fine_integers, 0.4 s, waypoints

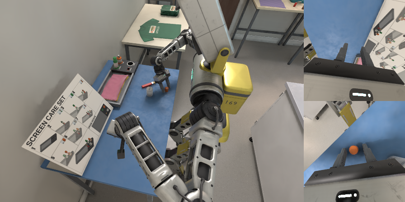R 239 -206 22, -41 23 -88, 49 87 0, 49. L 362 297 209, 29 -20 -93, 95 0 30, 40. Base. Camera 168 583 839, 14 -62 -77, -98 -22 0
23919,-20597,2162,-6808,-25770,-1678,4899,36169,29686,20865,20014,19310,1008,3974,0,0,0

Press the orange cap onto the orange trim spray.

23919,-20601,2206,-6810,-25778,-1678,38,36174,29686,20876,20012,19310,1009,3974,-3,-2,-2
